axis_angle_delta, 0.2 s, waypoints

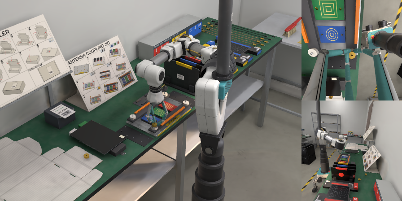R 331 -119 49, -1 -1 -100, -72 70 -1, 12, tips 0 -9 196, 7 8 198, -7 -16 191. Base. Camera -358 1533 1368, 33 -77 -55, -92 -39 0

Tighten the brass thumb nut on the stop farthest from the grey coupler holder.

position: 0.0 0.4 0.0; rotation: 0.84 -0.31 0.44 0.7; gripper: 1.3; thumb: 0.0 -0.1 0.0; index: 0.1 0.1 0.0; middle: -0.2 0.1 0.1
base: 0.0 0.1 0.0
